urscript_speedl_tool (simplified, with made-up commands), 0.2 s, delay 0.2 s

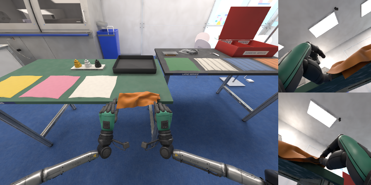R 89 376 338, -13 0 99, 0 -100 0, 0, tips 15 37 125, 18 47 124, 7 45 63, -10 43 56, -22 42 51. L -123 380 339, 13 -1 99, 0 100 1, 33, tips 15 -14 125, 15 -80 125, 6 -44 74, -10 -40 66, -21 -39 60. Base. Head 0 28. Camera 394, 0 66 75, 100 0 0

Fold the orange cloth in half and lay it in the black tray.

right: speedl(in_tool([0.000, 0.000, 0.000, 0.00, 0.00, 0.00]), a=5)
right: rq_move(255)
right: set_thumb([0.000, 0.000, 0.000])
right: set_index([0.000, 0.000, 0.000])
right: set_middle([0.000, 0.000, 0.000])
right: set_ring([0.000, 0.000, 0.000])
right: set_little([0.000, 0.000, 0.000])
left: speedl(in_tool([0.004, 0.001, 0.000, 0.00, 0.00, 0.00]), a=5)
left: rq_move(168)
left: set_thumb([0.000, 0.000, 0.000])
left: set_index([0.002, 0.006, 0.002])
left: set_middle([0.000, 0.000, 0.000])
left: set_ring([0.000, 0.000, 0.000])
left: set_little([0.000, 0.000, 0.000])
set_base([0.000, 0.000, 0.00])
set_head([0.00, 0.00])
